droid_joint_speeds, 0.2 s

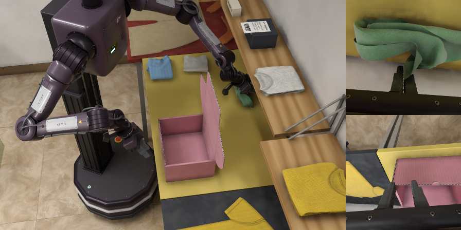R joints -29 42 25 137 -75 -40 70, 378 -286 171, 51 12 -85, -43 89 -13, 31. L joints 62 34 -92 60 -31 -50 134, 684 336 50, 58 46 -68, -62 78 0, 2. Torso joints 807. Base. Camera 811 -1071 1397, -25 61 -75, 93 37 -1

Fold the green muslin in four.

[-0.01, 0.00, 0.00, 0.00, 0.01, 0.00, -0.01, 0.72, 0.03, 0.38, -0.03, 0.74, -0.11, -0.23, 0.13, 1.00, 0.001, 0.000, 0.000, 0.00]
